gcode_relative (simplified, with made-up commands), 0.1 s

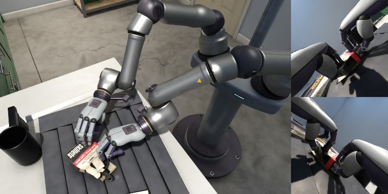R 768 -179 70, 58 30 -76, 67 35 65, 23, tips 17 32 136, 24 71 138, 5 72 137, -13 68 134. L 762 -92 71, 62 -5 -78, -74 30 -60, 20, tips 17 -33 137, 24 -70 138, 5 -70 137, -11 -30 87. Camera 885 215 745, -45 -46 -77, -72 70 1

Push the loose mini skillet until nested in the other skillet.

T1 G91 G1 X0.0 Y0.0 Z0.0 A0.0 B0.0 C0.0 S8.4
T2 G91 G1 X-0.7 Y2.1 Z5.0 A0.0 B0.0 C0.0 S21.6
T2 M100 (middle) 0.0 -1.1 -0.1
